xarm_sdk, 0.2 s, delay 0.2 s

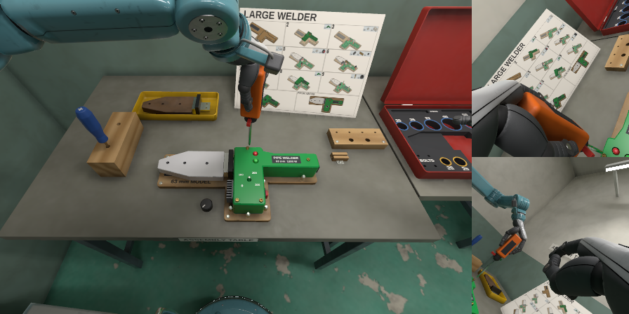R 462 -371 975, 37 72 -58, 26 52 81, 0, tips 33 78 95, 29 110 121, 6 40 65. L 537 15 994, 2 1 -100, -93 36 -2, 34, tips 26 -21 124, 24 -72 126, 7 -68 125. Base. Head 6 53. Camera 179 7 1265, 59 6 -80, 10 -100 0
right.set_servo_cartesian([462.2, -370.8, 974.9, 125.6, 0.3, 152.8])
right.set_gripper_position(0)
right.move_thumb(32.5, 77.8, 94.6)
right.move_index(28.8, 109.7, 121.3)
right.move_middle(5.6, 39.8, 64.5)
left.set_servo_cartesian([537.2, 15.0, 994.1, -179.1, 1.1, -111.0])
left.set_gripper_position(304)
left.move_thumb(25.9, -20.7, 124.0)
left.move_index(24.2, -71.9, 125.5)
left.move_middle(7.1, -68.2, 124.7)
base.move(0.0, 0.0, 0.0)
head.move(5.7, 53.4)

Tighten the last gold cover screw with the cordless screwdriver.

right.set_servo_cartesian([462.1, -370.8, 974.8, 125.6, 0.2, 152.8])
right.move_thumb(32.5, 77.8, 94.5)
right.move_index(29.0, 110.4, 120.9)
right.move_middle(5.6, 39.8, 64.4)
left.set_servo_cartesian([537.9, 18.3, 985.0, -179.2, 1.1, -110.9])
left.set_gripper_position(172)
left.move_thumb(25.4, -63.8, 106.1)
left.move_index(21.5, -48.1, 118.4)
left.move_middle(5.6, -48.7, 115.9)
base.move(0.0, 0.1, 0.0)
head.move(5.8, 53.4)
